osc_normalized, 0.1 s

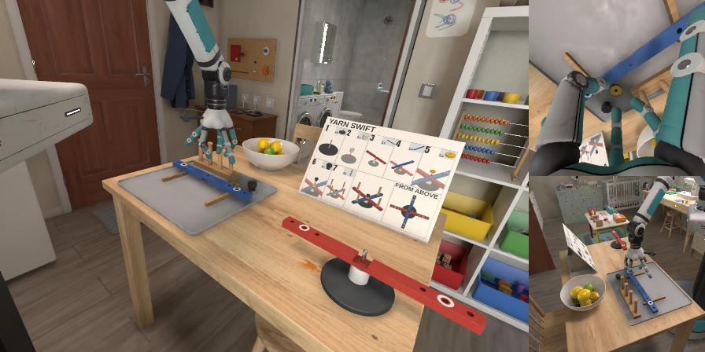R 415 473 887, 0 0 -100, 77 64 0, 45, tips 0 -31 146, 113 -36 130, 18 25 146, -19 24 146, -111 -36 131. Base. Camera 394 -360 1175, 21 89 -40, 98 -19 8

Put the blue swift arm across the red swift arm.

[0.001, 0.001, -0.115, 0.000, 0.000, 0.000, 0.42, 0.000, 0.000, 0.000, 0.000, 0.000, 0.000, 0.000, 0.000, 0.000, 0.000, 0.000, 0.000, 0.000, 0.000, 0.000, 0.000, 0.000, 0.000]
